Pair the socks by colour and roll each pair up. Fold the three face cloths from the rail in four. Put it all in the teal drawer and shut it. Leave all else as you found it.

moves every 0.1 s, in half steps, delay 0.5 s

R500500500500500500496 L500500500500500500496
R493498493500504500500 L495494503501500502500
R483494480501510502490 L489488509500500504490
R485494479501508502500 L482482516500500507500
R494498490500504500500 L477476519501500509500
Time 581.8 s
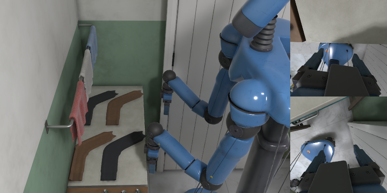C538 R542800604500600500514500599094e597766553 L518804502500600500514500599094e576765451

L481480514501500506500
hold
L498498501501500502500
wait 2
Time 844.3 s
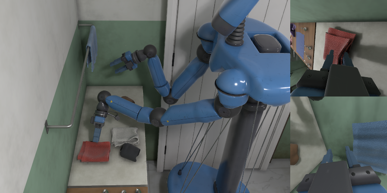C538 R463738618412547499453412499044e548782613 L444796535481577439498562579033e525752532

L507466506524504512500
L504474505519502509500
L503484503511502506500
R500500500
hold
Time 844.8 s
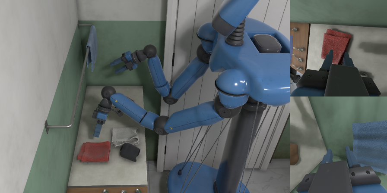C538 R463738618412547499453412499044e548782613 L445787537470587461498540592036e530762526

hold
R500494504501502502500 L504484509499508503500
R499488509 L508470520500518504500
R501482513502504504500 L513460527499524507500
R499480513502504504500 L514454529498528510503
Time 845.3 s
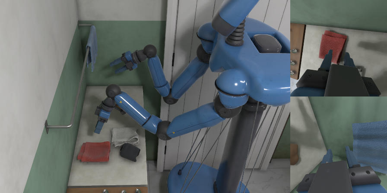C538 R463738618412547499453412499044e548782613 L446781538463589475498526597040e533766523

R499478513502504504500 L516448533498530510500
R500478515502506504500 L516444534498532510500
R499478518502506506500 L515442537498534512500
R499476518502506506500 L515442537498534512504
R499474518502506506500 L514442540496534512500
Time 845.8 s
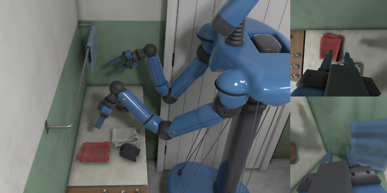C538 R462735620411545501455411499044e546782613 L448774543456587480511527596040e534766524

R498474516502506506500 L512442540495534513500
R497474519504506505500 L508442540495534513500
R497474519503506503500 L505442539493532514500
R497476519502506504500 L503444540491530515500
R499476518502506506500 L502446540489530515500
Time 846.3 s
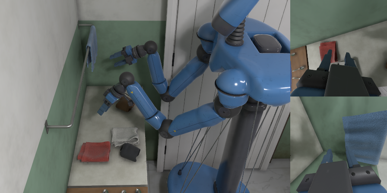C538 R462729625409542506458409500044e543780615 L453759552443582495537531588044e536767527

R499476518502506506500 L502446540487530516500
R498474516502506504500 L502448540483528518500
R495476515502506504500 L499452539482526518500
R495478515502506504500 L498456538482524518500
R493478516502506504500 L498454538481522521500
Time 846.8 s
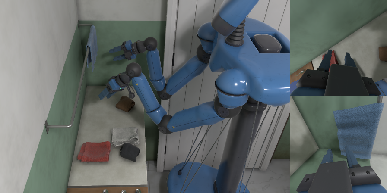C538 R461722630408538512462407500044e539776617 L454743563433574508556543570044e535764532

R493476516504506505500 L501456539481522521500
R492474516504506505500 L500456537481522521500
R490474517502506504500 L500456537481522523500
R490474517502506504500 L499456539481522523500
R489472520502508506500 L499454539481522523500
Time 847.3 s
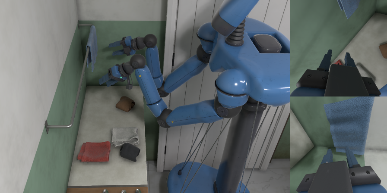C538 R460716634408534518466406500044e535773618 L454730574424564515562563546044e535759538

R487470521502508506500 L499452539481520523500
R484468519502506506500 L500454541482518525500
R483470522502506506500 L500454543487518525500
R481470523502508506500 L498452542492514523500
R480474519502506506500 L492456538497510519500
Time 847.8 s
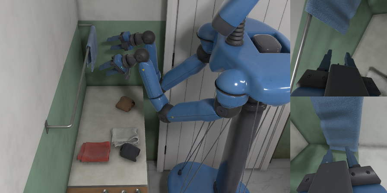C538 R457709639408530524469405500044e530769620 L454718585416550521554582520044e536756544

R476476516500504506500 L488462533500508515500
R476480516500504504500 L480466530502506514500
R476480514502504504500 L475468528502504514500
R475482513502504504500 L471472525501504513500
R477486512502504504500 L472474520502504510500
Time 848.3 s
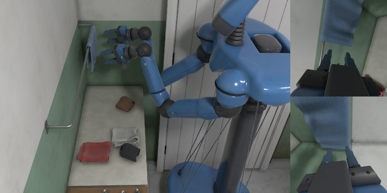C538 R452701645408524531474403500044e526764622 L453705597411535529537593501044e537752549

R480488510 L475480517501504508500
R483490507501502502500 L480484515500504506500
L490490508502502504500
hold
R502498499
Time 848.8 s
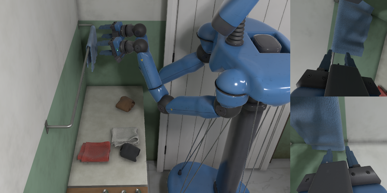C538 R446696649408521534478402500044e522760623 L447696604409523534525597500044e535747551

L502498499
R500498500 L500500500
R493502503 L493502503
R483504507 L483506505
R475508508 L475506508
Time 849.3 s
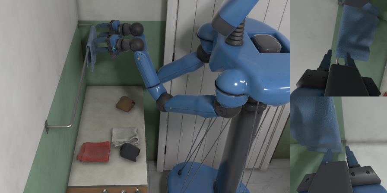C538 R443694651409520536479402500044e521759623 L443694607409519536521598501044e533745551

R472508510 L472506510
R470508510 L472508510
R472508510 L472508510
R477506507 L475506508
R483504507 L481504506
R491502504 L491502504
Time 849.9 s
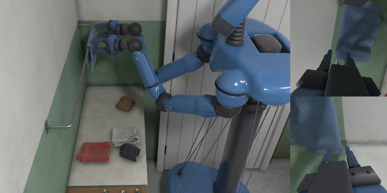C538 R439695652409520536479402500044e520758623 L440695608409520536521598501044e532743551

hold
L502500499
R502498499500500500497 L502500499500500500497
hold
R500498500 L500498500
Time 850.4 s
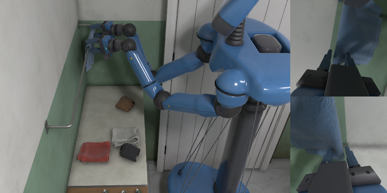C538 R432697654409519536479402500044e520757624 L433697610409519535521598501044e530740551

R500498500500500500497 L500498500500500500497
hold
R500500500500500500497 L502498499500500500497
R500498500
R502498499500500500497 L500498500500500500497
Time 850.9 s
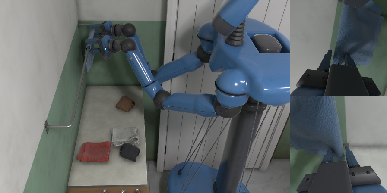C538 R432697654409520536479402500041e520757624 L432697611409519536521598501041e530740551

hold
R500498500500500500497 L500498500501500502497
hold
R500498500500500500497 L502498499500500500497
hold
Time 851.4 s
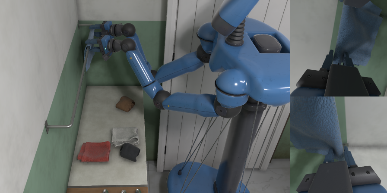C538 R432697654409520536479402500035e520757624 L432697611409520536521598501035e530740551

R502498499500500500497 L500498500500500500497
hold
R500500500
R500500500500500500497 L502498499500500500497
hold
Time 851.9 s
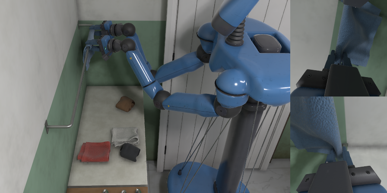C538 R432697654409520536479402500026e519757624 L432697611408519536521598501026e530740551

R500500500500500500497 L500498500500500500497
hold
hold
R500500500500500500497 L500498500500500500497
hold
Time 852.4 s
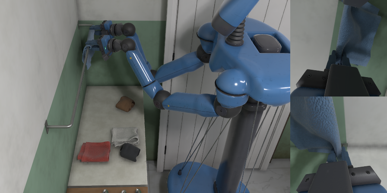C538 R432697654409519536479402500020e519757624 L432696611409519536521598501020e530740551

hold
hold
hold
hold
R504500500 L503498501
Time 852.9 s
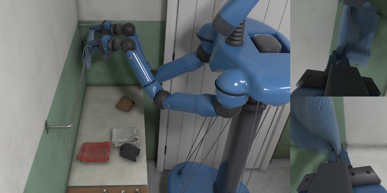C538 R432696654409519536479402500018e519757624 L432696611409519536521598501018e530740551

R506500500 L506496500
R509500501 L509496501
R511498500 L511496500
R513498499 L513496499
R515498500 L513494499
R515498500 L513494501
R513498501 L513496501
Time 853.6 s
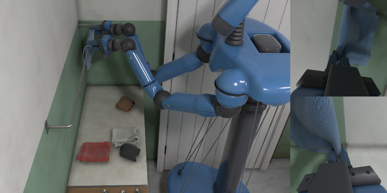C538 R432696654409519536479402499018e519757624 L432696611409520535521598501018e530740551

R512498502 L512496502
R512500502 L511496500
R509500501 L509496501
R506500500499500498497 L507496501
R506500500 L506498500500500500497
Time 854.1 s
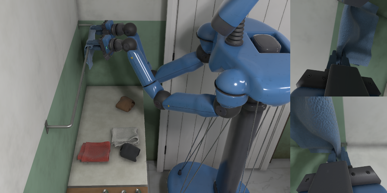C538 R434696654408519536480402499018e520757624 L434696610409520535521598501018e530740551

R506498500500500500500 L506498500
R506496500 L506498500
R506496500 L506498500
R504498500500500500497 L504498500501500502497
hold
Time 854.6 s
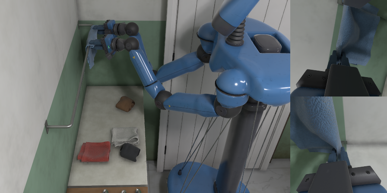C538 R436696655409520536479402500016e520758625 L437695611409520536521598501016e531741552

R500498500500500500497 L500500500500500500497
hold
hold
hold
hold
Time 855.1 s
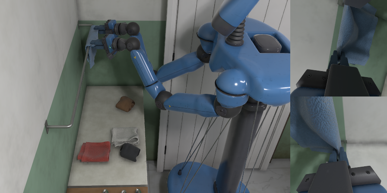C538 R437695655409519536479402500011e520758625 L438695611408519536521598501013e532742552

hold
L497502499
hold
hold
hold
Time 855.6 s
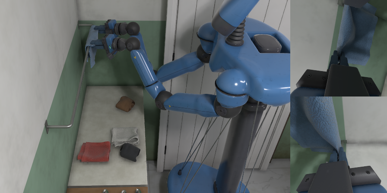C538 R437695655409520536479402500009e520758625 L438695611408519536521598501011e532742552

hold
R502500499500500500497 L502500499500500500497
R506500500500500500505 L504498500
R508498499 L506498500
R509498501 L509498501
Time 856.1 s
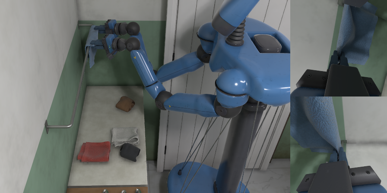C538 R437695655409519536479402500009e520758625 L438695611408519536521598501011e532742552

R509498501500500500505 L509498501
R509498501 L509498501
R506496500 L508498499500500500497
R506498500 L508498499
R506498500
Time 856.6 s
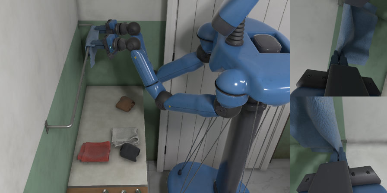C538 R439695654409519536479402500007e521758625 L439695610408519536521598501009e532742552

hold
L500498500500500500497
hold
L500498500500500500505
hold
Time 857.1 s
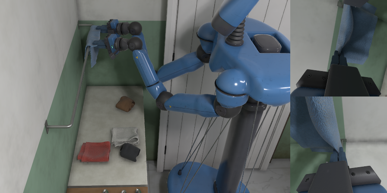C538 R441695655409519536479402500007e521758625 L441695611409519536521598501006e533743553

hold
L502500499
hold
hold
hold
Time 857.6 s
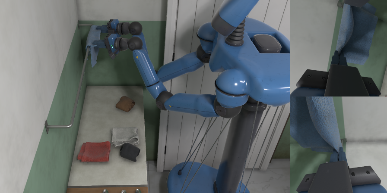C538 R441695655409519536479402500007e521758625 L441694611409519536521598501006e533743553

L502498499
hold
hold
hold
hold
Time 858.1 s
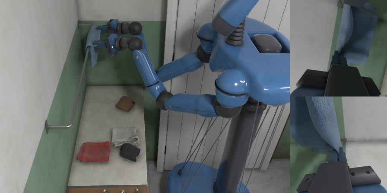C538 R441695655409519536479402500007e521758625 L441695611409519536521598501006e533743553

hold
hold
hold
R508496499 L509494501
R517492499499500498500 L519490499499500498500
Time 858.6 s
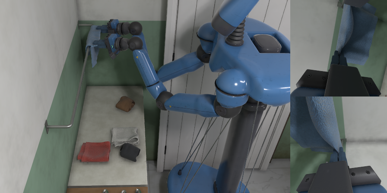C538 R441695655409519536479402500007e521758625 L441694611409519536521598501006e533743553

R523488499500500496500 L525488498500500496500
R527486497500500494500 L527488497500500496500
R527490497500500494500 L527490497500500494500
R527494497500500494500 L527494497500500494500
R525498498500500494500 L525498498500500494500
R524502496500500494500 L523502497500500494500
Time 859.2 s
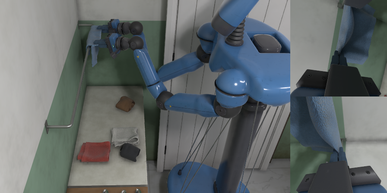C538 R442694654409520536479402500007e521758626 L443694611409520536522598501006e534743553

R524506496500500494500 L524506496500500494500
R524508496500500494500 L524510496500500494500
R522512495501500493500 L524514496501500493500
R521516493501500493500 L522516495501500493500
R519518494499500492500 L519516494499500492500
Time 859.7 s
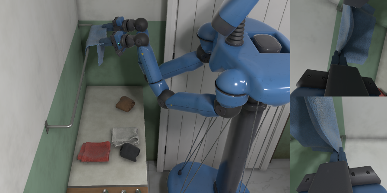C538 R450692654410525535473404500007e519755627 L450692610410525536527596501006e535742555

R517520493499500492500 L516520491499500492500
R515526489501500491500 L513526490501500491500
R513532484501500491500 L512532486501500491500
R511538478501500491500 L513538479501500491500
R512546476500500489500 L513548473500500489500
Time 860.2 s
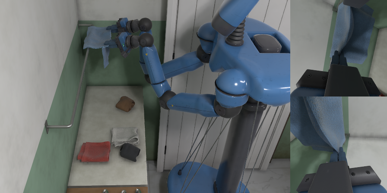C538 R456695653411530535468405499007e520756628 L457695609412530536532595501006e538744556

R512552471500500489500 L509552470500500489500
R509556468501500491500 L509556468500500489500
R505554465501500491500 L508554466501500491500
R504550464501500491500 L503552464501500491500
R499548461500500489500 L497550462500500489500
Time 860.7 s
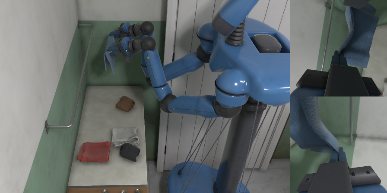C538 R460703649414537535460408499007e522760625 L460703606414537536540592501006e539749554

R491548456499500492500 L491548458501500491500
R481548449499500492500 L482548451499500492500
R473548446501500491500 L473550444499500492500
R467548442501500491500 L467548440501500491500
R463548437499500492500 L464546439501500491500
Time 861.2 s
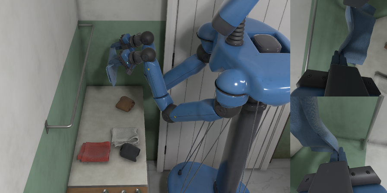C538 R462718641418544536452412499007e529769616 L462718597418544536548588501006e541759546

R461546438500500494500 L462546440501500491500
R460544441501500493500 L460544441499500492500
R463540446500500494500 L462540444500500494500
R466534449500500494500 L467536451500498494500
R472528458 L472530459500498496500
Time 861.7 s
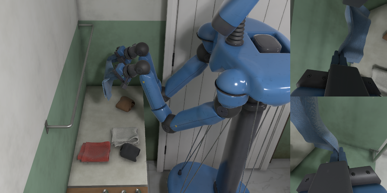C538 R456731627422551536445416499007e534774605 L457731583422551536555584501006e540766534

R478522468500498496500 L478522468500500496500
R489514483 L489512483
L498502494
hold
R503498501
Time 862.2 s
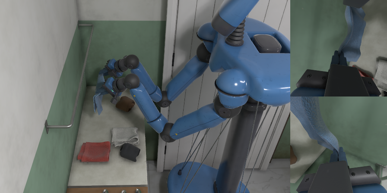C538 R445743611425556536440420499007e536775596 L446743568425556536560580501006e538770523

hold
hold
hold
hold
hold
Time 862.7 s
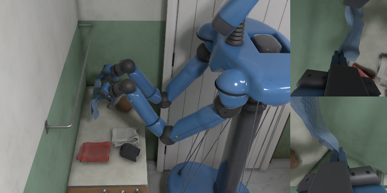C538 R442746607426557536438421499007e535775595 L443746563426557536562579502006e537770520

hold
hold
hold
hold
hold
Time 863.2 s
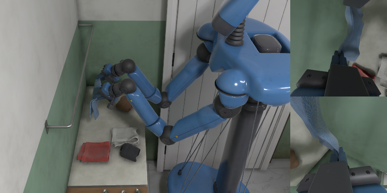C538 R442746607426557536438421499007e535775595 L443746563426557536562579502006e537770520

hold
hold
hold
hold
hold
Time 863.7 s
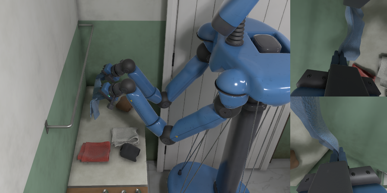C538 R443746607426557536438421499007e535775595 L443746563426557536562579502006e537770520

hold
hold
hold
hold
hold
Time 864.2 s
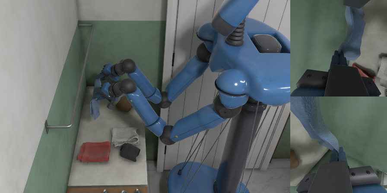C538 R443746607426557536438421499007e535775595 L443746563426557536562579502006e537770520

hold
hold
hold
hold
hold
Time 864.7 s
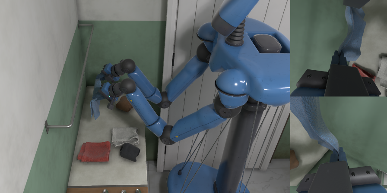C538 R443746607426557536438421499007e535775595 L443746563426557536562579502006e537770520

hold
hold
hold
hold
hold
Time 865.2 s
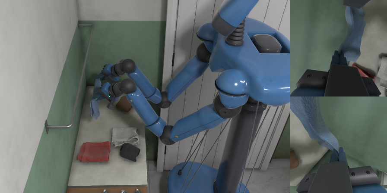C538 R443746607426557536438421499007e535775595 L443746563426557536562579502006e537770520

hold
hold
hold
hold
hold
